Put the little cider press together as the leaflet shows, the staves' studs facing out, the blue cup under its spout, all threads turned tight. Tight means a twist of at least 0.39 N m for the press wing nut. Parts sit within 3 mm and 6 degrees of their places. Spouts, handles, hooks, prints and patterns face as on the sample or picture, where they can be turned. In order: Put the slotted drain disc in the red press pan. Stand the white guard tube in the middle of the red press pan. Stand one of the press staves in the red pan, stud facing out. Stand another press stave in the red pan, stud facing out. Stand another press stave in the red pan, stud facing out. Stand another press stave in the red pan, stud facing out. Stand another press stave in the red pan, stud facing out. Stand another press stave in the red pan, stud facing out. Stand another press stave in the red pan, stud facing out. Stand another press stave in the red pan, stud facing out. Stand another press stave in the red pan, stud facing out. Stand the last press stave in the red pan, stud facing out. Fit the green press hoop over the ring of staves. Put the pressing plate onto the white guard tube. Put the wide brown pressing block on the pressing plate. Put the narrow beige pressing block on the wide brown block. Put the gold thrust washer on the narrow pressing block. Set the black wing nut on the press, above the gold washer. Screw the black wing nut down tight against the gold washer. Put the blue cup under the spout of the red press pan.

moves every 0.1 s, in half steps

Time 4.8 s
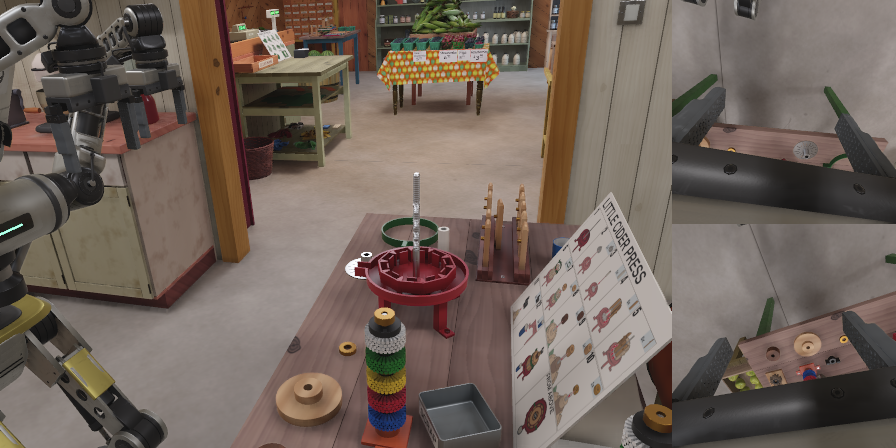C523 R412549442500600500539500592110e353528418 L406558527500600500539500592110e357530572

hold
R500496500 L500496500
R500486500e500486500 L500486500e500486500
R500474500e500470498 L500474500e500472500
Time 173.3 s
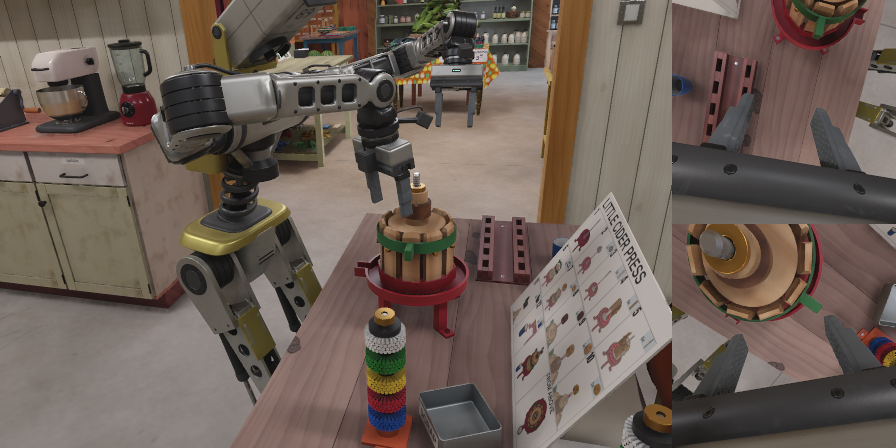C523 R521588467513599507548500412077e454527426 L563568538489593464404500528058e547542622

R455574415497552509500e449522473
R471588421497552509500e471530481
R484596427497552509500
R494600432498550508500
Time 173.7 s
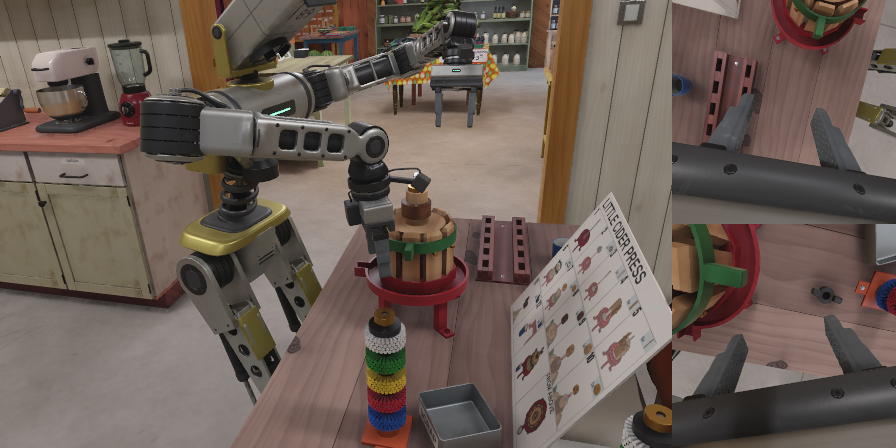C523 R515608450508600501510500401077e447534421 L563568538489593464404500528058e547542622

R496602436498548508500
R497602437498548508500
R500600441500546507500
R501588450502540506500e520538501
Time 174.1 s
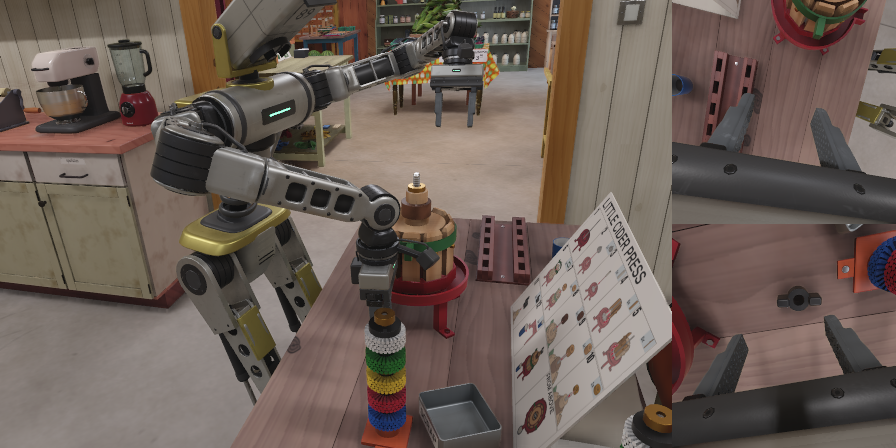C523 R514631436501600500474500403077e450544420 L563568538489593464404500528058e547542622

R498574461500530504500e519528504
R499552477501518502500e514524503
R502534492500508500500e508520502
R501516497
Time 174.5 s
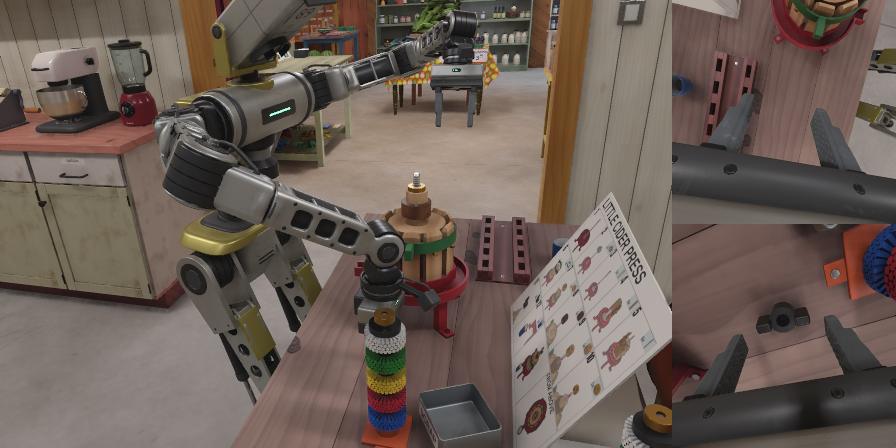C523 R514641432500600500463500407077e453550420 L563568538489593464404500528058e547542622

R500504500
hold
hold
R501514502
R503528501
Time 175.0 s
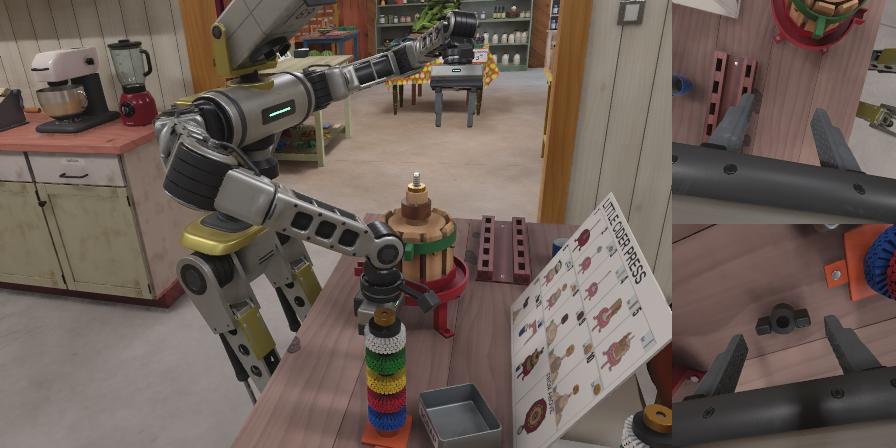C523 R515642432500600500463500407077e453551421 L563568538489593464404500528058e547542622

R503536501
R501534502
R500520500
R499508498500500500476
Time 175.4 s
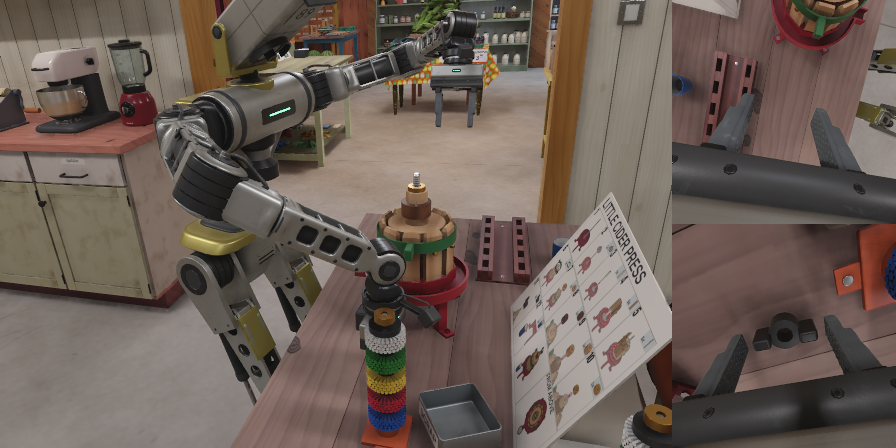C523 R515649432500600500463500407077e455554421 L563568538489593464404500528058e547542622

hold
hold
hold
hold
hold
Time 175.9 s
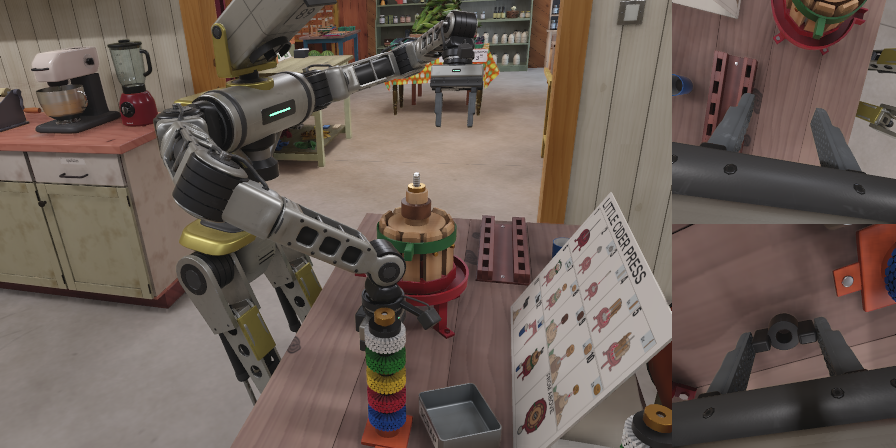C523 R515649432500600500463500407059e455555421 L563568538489593464404500528058e547542622

R500498500500500500490
R500486500
R501468502
R501446513500498500500
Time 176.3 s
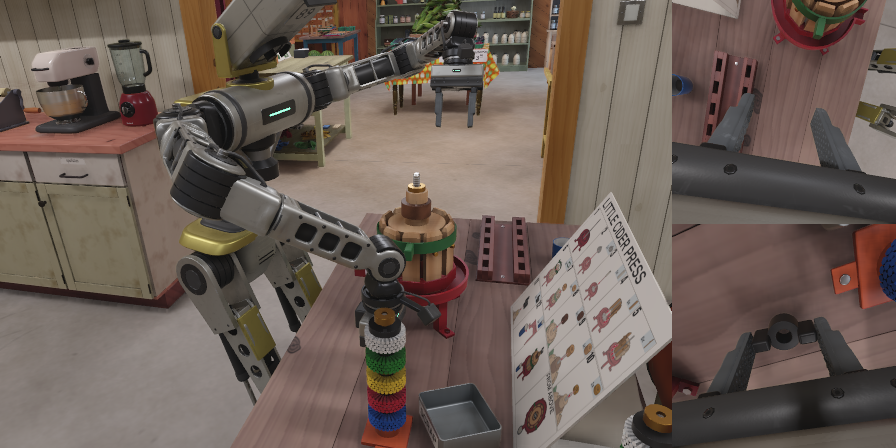C523 R515646432500600500463500407059e455553421 L563569538489593464404500528058e547542622

R500424529500494500500
R500404540500490500500
R499394550501486502500e489442502
R500388555501486502500e495438508
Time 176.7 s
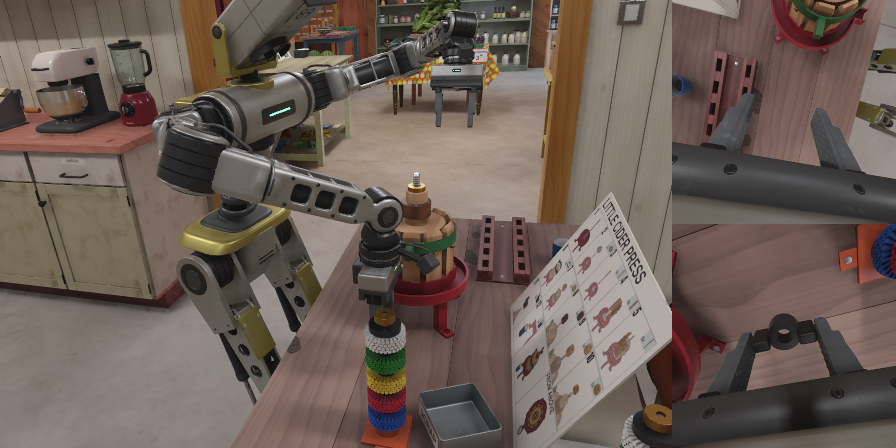C523 R515626441500600500470500405059e452543421 L563568538489593464404500528058e547542622

R499386558500486500500
R499388558500486500500
R501388557501486502500
R508390559501486502500
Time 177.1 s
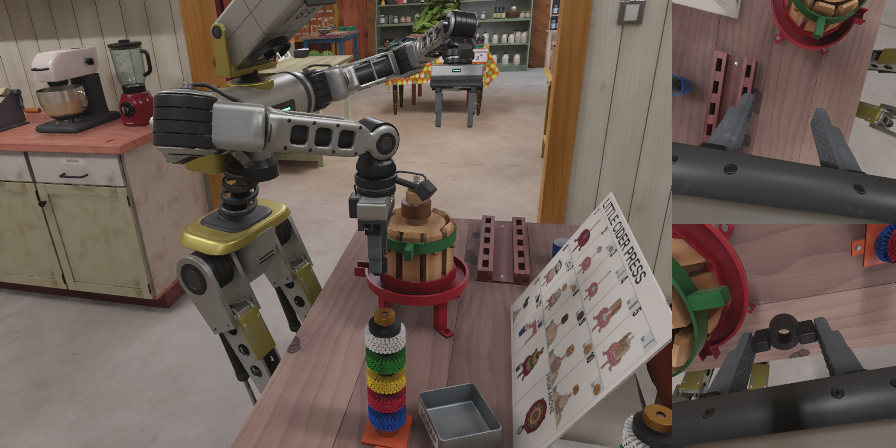C523 R515601453500600500480500402059e451531423 L563569538489593464404500528058e547542622

R515394564500484500500
R527400568500484500500e537448538
R542408573500484500500e550450548
R556420576500486500500e564460559
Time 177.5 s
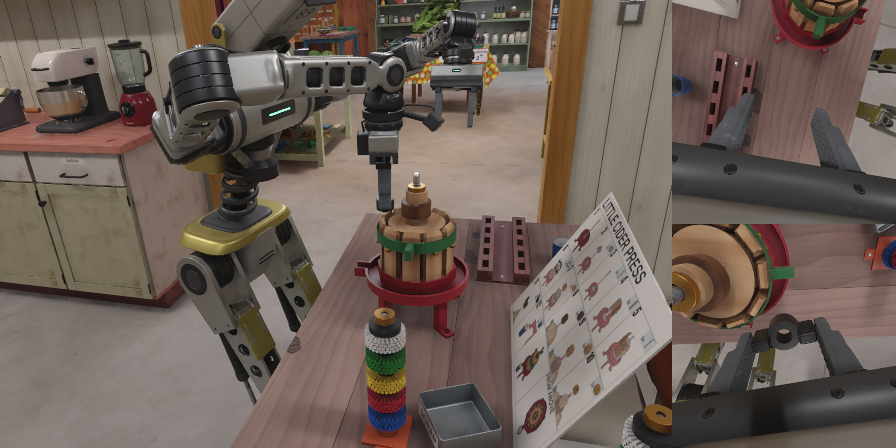C523 R519581466500600500491500400059e459520431 L563568538489593464404500528058e547542622

R564432577500486500500e568470565
R562446570502488499500e563478564
R551462557502490499500
R531492533
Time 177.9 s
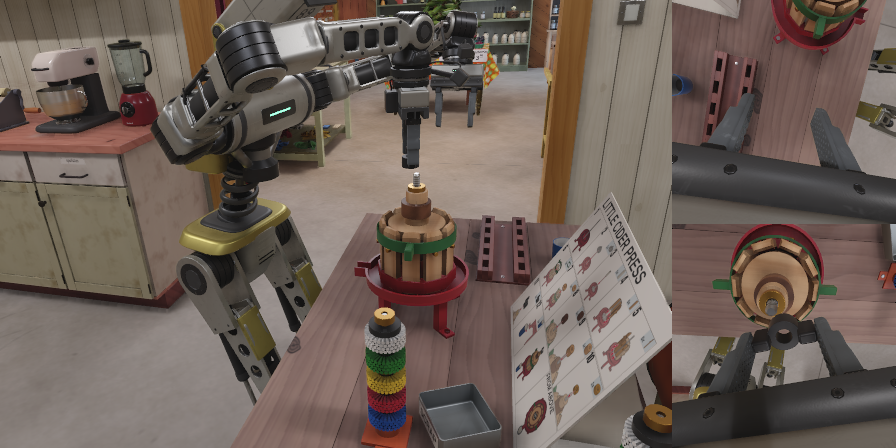C523 R534567483499600500502500400059e473515445 L563568538489593464404500528058e547542622

R513516513500498500500
R503516501
R500506500
hold
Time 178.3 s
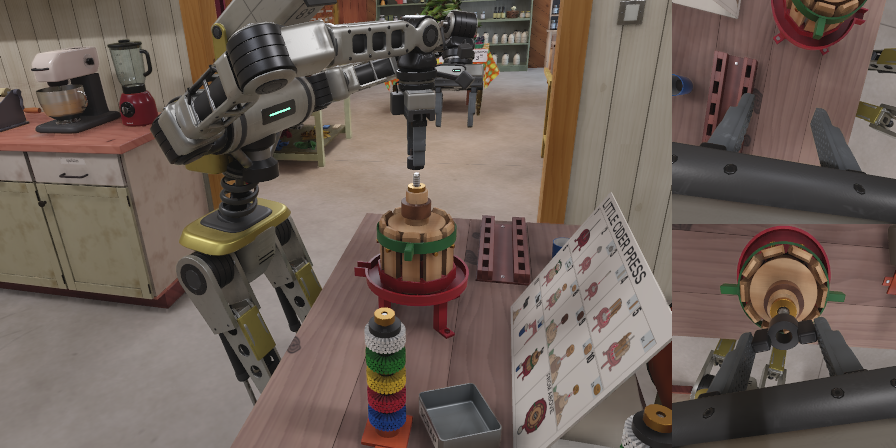C523 R535569485500600500502500400059e475516446 L563568538489593464404500528058e547542622

hold
R500508500
R501516502
R503520501
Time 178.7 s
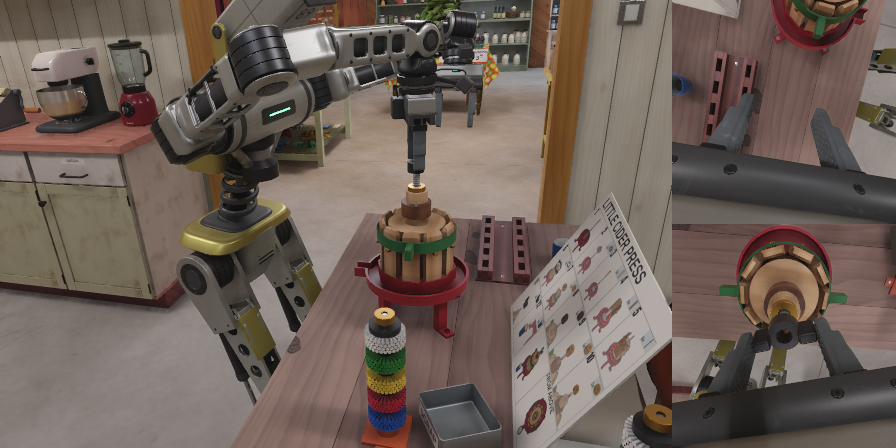C523 R535572485499600500502500400059e475517446 L563569538489593464404500528058e547542622

R503520501
R500518500
R501512502500506500500
R501510502500538500500
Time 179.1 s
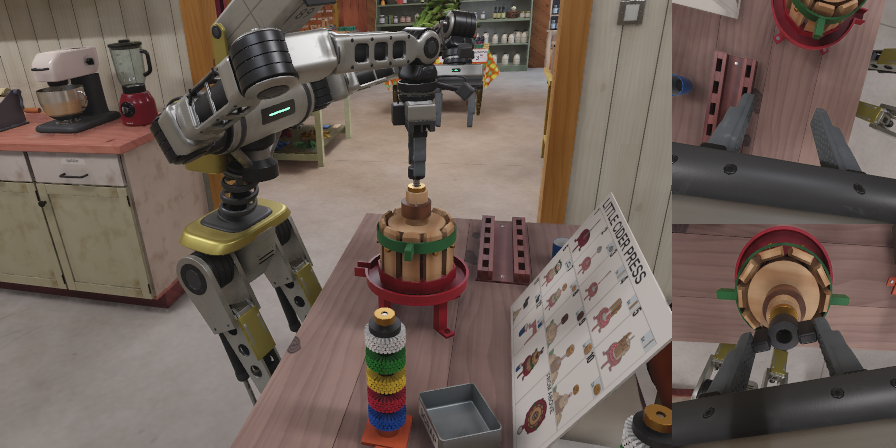C523 R536574485500600500497500400059e476518446 L563568538489593464404500528058e547542622

R501510502500574500500
R501512502500594500500
R501512502500604500500
R501512502500608500500e494474516
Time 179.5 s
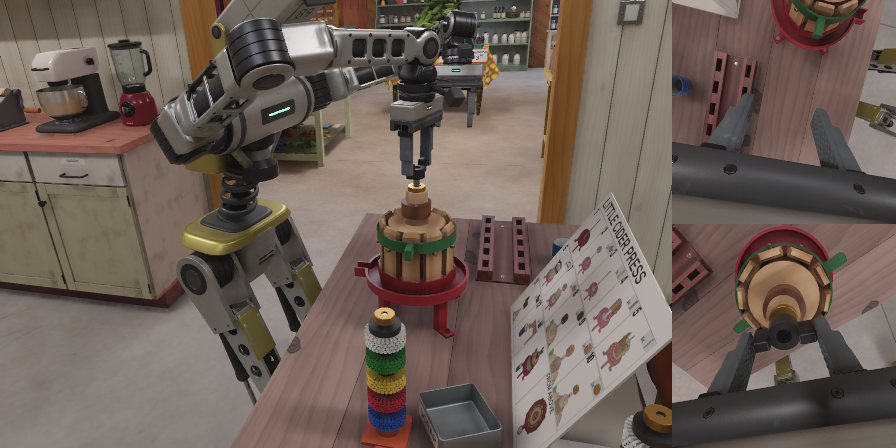C523 R536574485500600500432500427059e475515447 L563568538489593464404500528058e547542622

R501512502500608500500
R501512502500608500500
R501512502498602501500
R501512502498564501500
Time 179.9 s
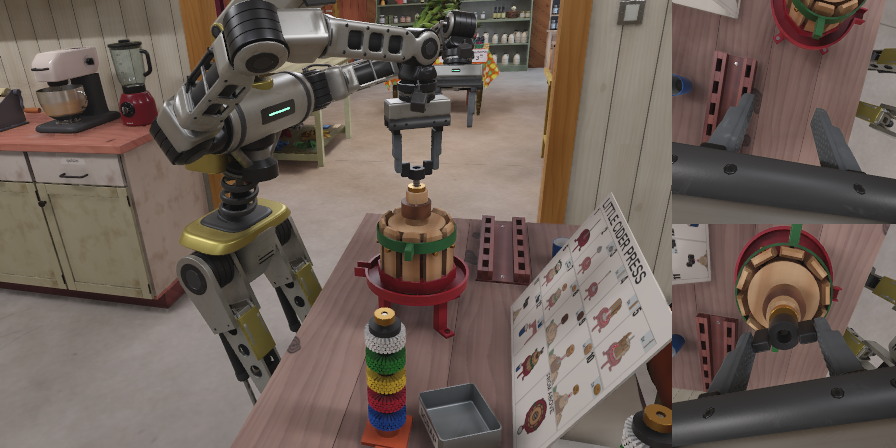C523 R536574485500600501400500493059e473509451 L563568538489593464404500528058e547542622

hold
R501510502498504501500
hold
R501512502498502501513
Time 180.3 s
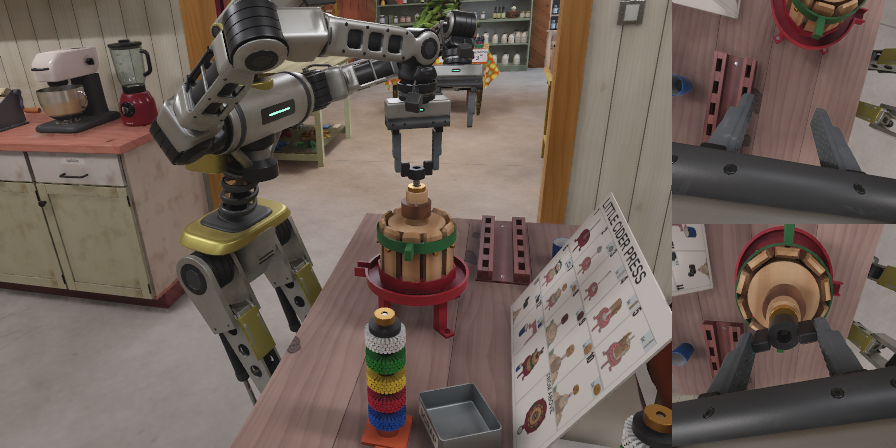C523 R536574485500600501400500497059e473508451 L563568538489593464404500528058e547542622

hold
hold
hold
R500496504
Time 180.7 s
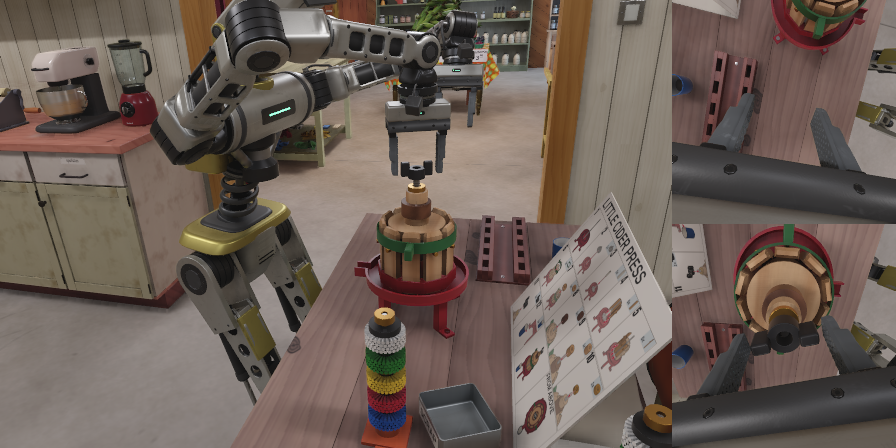C523 R536576485499600500400499498072e473509452 L563568538489593464404500528058e547542622

R502486525
R508476545
R533482543
R562494529500494500500
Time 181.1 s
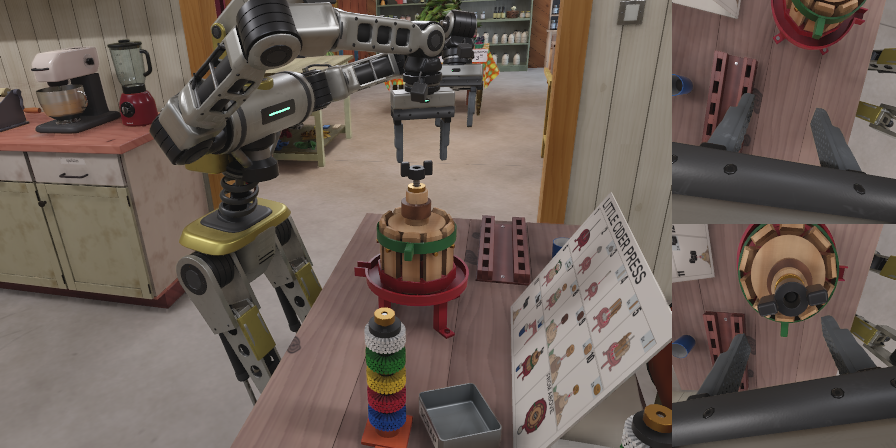C523 R541572493500600500400500497072e477508457 L563568538489593464404500528058e547542622

R579500504502474499500
R574502478502454499500
R537502450500446500500
R490502437499442498500
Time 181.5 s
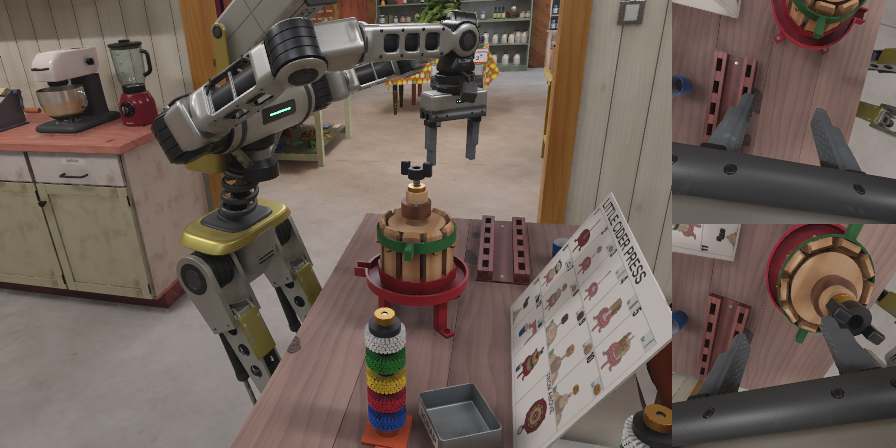C523 R552572487499600500407499464072e486516462 L563569538489593464404500528058e547542622

R443502453501442497500
R412502490500442500500
R413500539498442501500
R438500581500442500500
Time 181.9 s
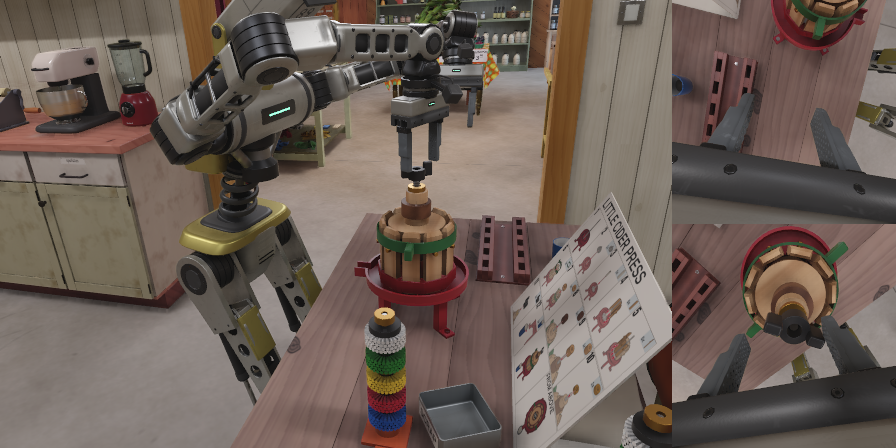C523 R536573489500600500432500427072e476513450 L563568538489593464404500528058e547542622

R483502592500444500500e523494535
R530502579501444502500e546508556
R556502535501444502500e547526543
R560502485500444500500
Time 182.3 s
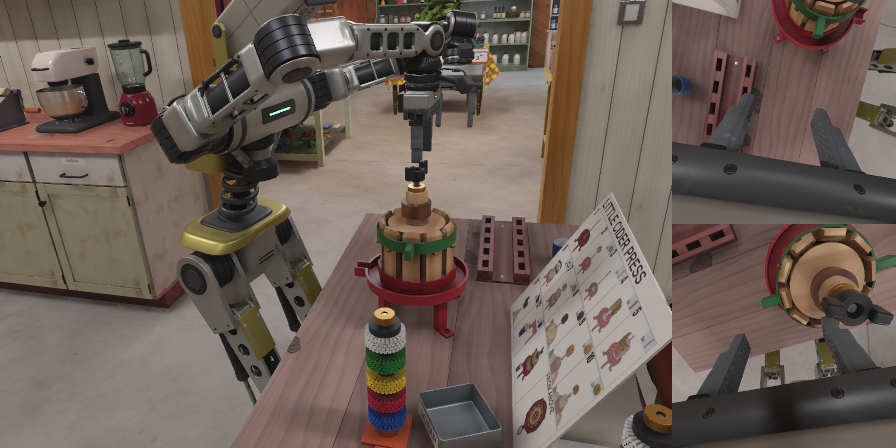C523 R542573501500600500469499405072e483515459 L563568538489593464404500528058e547542622

R529502441502444499500
R482502421502442499500
R436502434500442500500
R404502467498442501500
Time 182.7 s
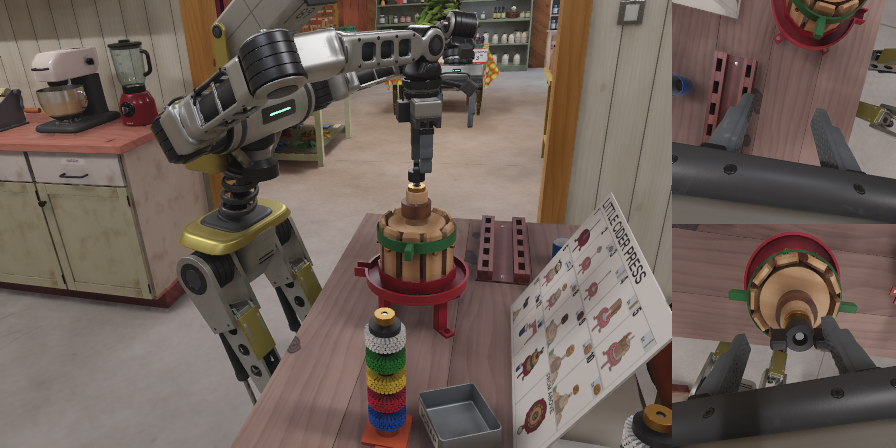C523 R536574488500600500512500401072e478518448 L563569538489593464404500528058e547542623

R405502516498444501500
R426502555500444500500
R476502570500444500500
R525502560501442502500e543504544
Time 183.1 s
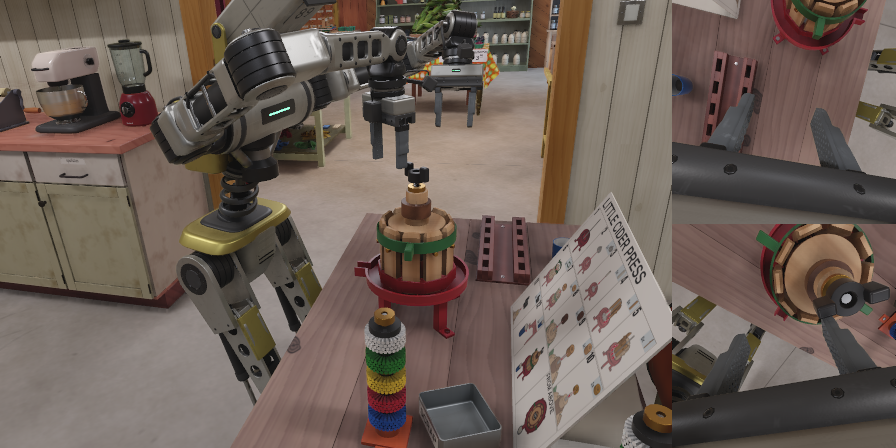C523 R525574498501600500553499415072e474518444 L563568538489593464404500528058e547542622

R557502518501442502500
R564502470500444500500
R536502424500444500500
R495502401500442500500
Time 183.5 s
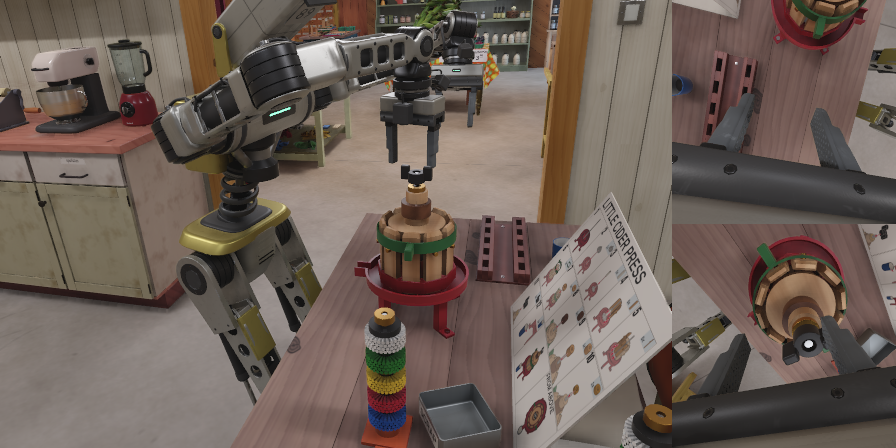C523 R534574493500600500581500441072e479522446 L563568538489593464404500528058e547542622

R451502413500442500500
R418502446500444500500
R418502498500444500500
R441502541498442501500
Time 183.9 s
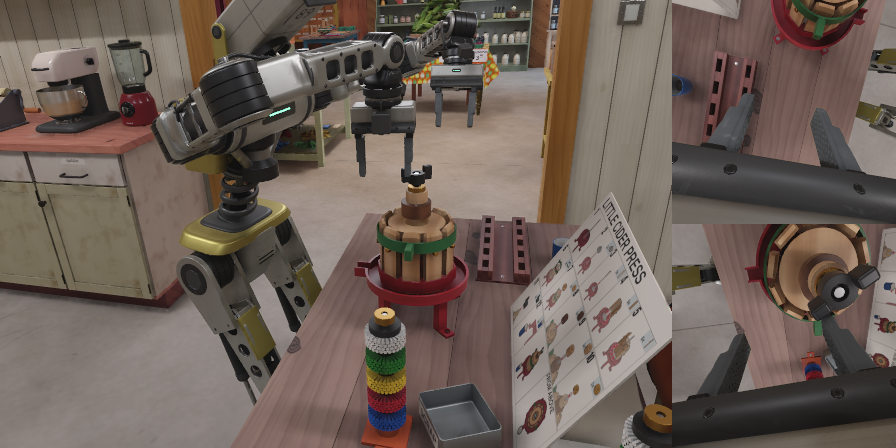C523 R519575482501600500599499487072e467526433 L563568538489593464404500528058e547542622

R492502558498442501500
R541502552501444502500e552502540
R574502512501444502500e548508538
R585502466500442500500
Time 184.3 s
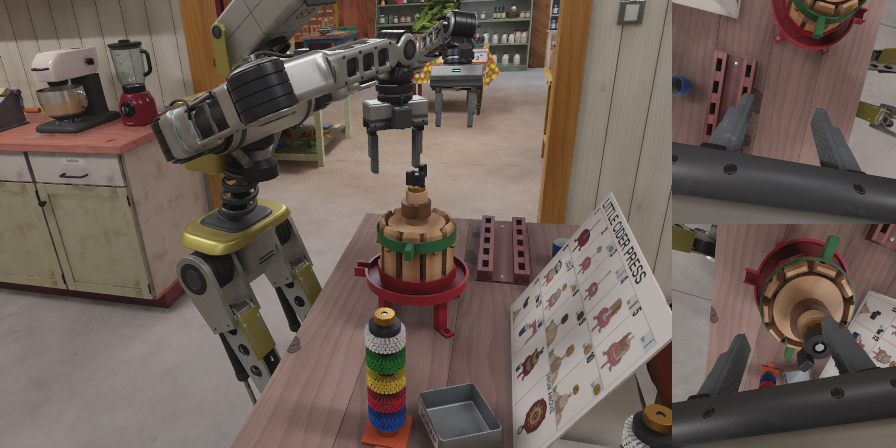C523 R526575489499600500597501525072e475527439 L563568538489593464404500528058e547542622

R561502425500442500500
R522502402500442500500
R472502413501444497500
R439502446499444498500
